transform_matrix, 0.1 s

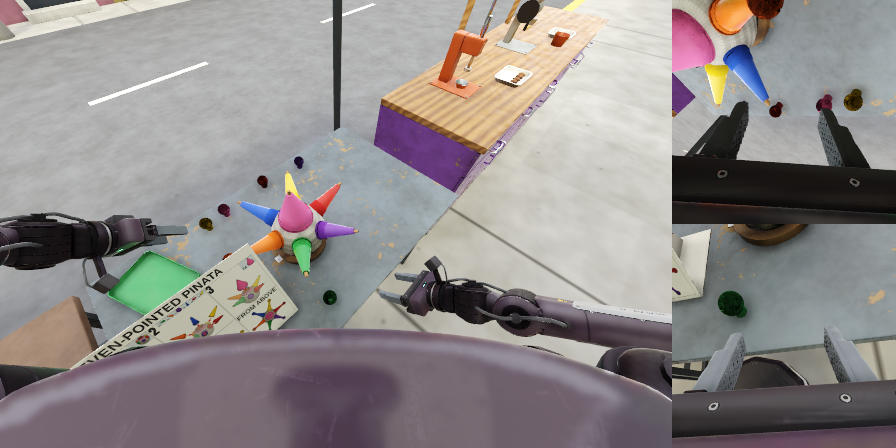R 315 -157 935, 39 61 -69, 70 -68 -21, 70. L 393 402 1083, 52 -30 -80, -13 90 -42, 62. Base. Head 0 57. Camera 122 0 1558, 54 0 -84, 0 -100 0
right matrix: 0.596 0.703 0.388 0.315 0.402 -0.679 0.614 -0.157 0.695 -0.209 -0.688 0.935; gripper: 0.070
left matrix: -0.844 -0.130 0.521 0.393 -0.323 0.898 -0.299 0.402 -0.429 -0.420 -0.800 1.083; gripper: 0.062
base: 0.000 0.000 0.000
head: -0.002 1.001

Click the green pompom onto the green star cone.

right matrix: 0.460 0.814 0.353 0.300 0.477 -0.563 0.675 -0.109 0.749 -0.142 -0.647 0.904
left matrix: -0.826 -0.140 0.547 0.395 -0.326 0.909 -0.260 0.405 -0.461 -0.393 -0.796 1.088
